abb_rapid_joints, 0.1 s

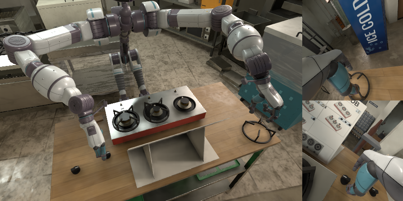R joints 135 57 -119 98 -118 43 -125, 843 -330 55, 6 0 -100, 100 5 6, 35, tips 21 20 153, 21 96 155, 9 54 92. L joints 135 43 -113 64 77 -59 52, 984 432 163, -1 -1 -100, -91 -41 1, 36, tips 21 -19 153, 21 -97 154, 9 -54 93. Torso joints 402. Base. Camera 1336 -237 817, -68 22 -70, 33 94 -2
T_ROB_R: MoveAbsJ [134.6,56.6,-119.0,98.4,-118.5,43.1,-124.7], vmax, fine, tool0;
T_ROB_R: g_MoveTo 34.7;
T_ROB_R: Set_thumb [21.3,20.0,153.2];
T_ROB_R: Set_index [21.1,96.2,154.7];
T_ROB_R: Set_middle [8.5,54.0,92.4];
T_ROB_L: MoveAbsJ [134.7,42.9,-112.5,64.4,77.4,-58.5,52.4], vmax, fine, tool0;
T_ROB_L: g_MoveTo 36.4;
T_ROB_L: Set_thumb [21.5,-18.9,153.1];
T_ROB_L: Set_index [21.5,-97.4,154.3];
T_ROB_L: Set_middle [8.5,-54.0,92.7];
Set_torso [402.1];
Set_base [0.0,0.0,0.0];

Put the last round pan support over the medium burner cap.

T_ROB_R: MoveAbsJ [134.6,56.6,-119.0,98.3,-118.3,43.0,-124.8], vmax, fine, tool0;
T_ROB_R: g_MoveTo 34.6;
T_ROB_R: Set_thumb [20.9,20.2,153.1];
T_ROB_R: Set_index [20.8,96.5,154.7];
T_ROB_R: Set_middle [8.5,53.8,92.2];
T_ROB_L: MoveAbsJ [131.7,39.8,-113.3,55.0,77.0,-58.4,55.0], vmax, fine, tool0;
T_ROB_L: g_MoveTo 36.6;
T_ROB_L: Set_thumb [21.4,-18.4,153.4];
T_ROB_L: Set_index [21.5,-97.6,154.3];
T_ROB_L: Set_middle [8.6,-54.0,92.8];
Set_base [0.0,-0.1,0.0];
